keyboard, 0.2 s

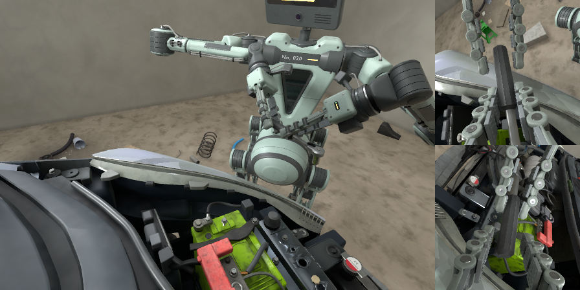R 153 308 551, 13 51 -85, -72 -54 -43, 37. L 188 302 499, -61 67 42, 78 42 46, 19. Camera 1265, 1 57 82, 100 -1 0

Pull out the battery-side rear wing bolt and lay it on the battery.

R> d8 r13 w3 L> x19
